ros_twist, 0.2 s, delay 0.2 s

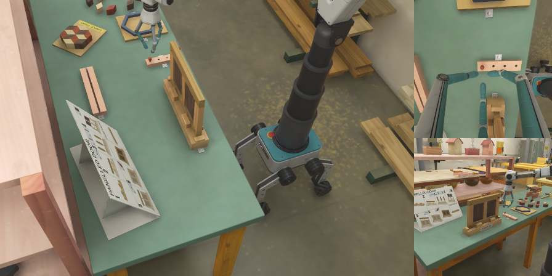R 637 -348 107, 4 1 -100, -85 53 -3, 28, tips 0 -20 200, 18 10 199, -17 10 200. Base. Camera 1004 1026 1374, -26 -53 -80, -93 37 6

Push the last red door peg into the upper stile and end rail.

twist: {linear: {x: -0.001, y: 0.000, z: -0.010}, angular: {x: 0.01, y: 0.01, z: 0.01}}
gripper: {position: 0.028}
thumb: {thumb_x: 0.000, thumb_y: 0.000, thumb_z: 0.000}
index: {index_x: 0.000, index_y: 0.000, index_z: 0.000}
middle: {middle_x: 0.000, middle_y: 0.000, middle_z: 0.000}
cmd_vel: {linear: {x: 0.000, y: 0.000}, angular: {z: 0.00}}
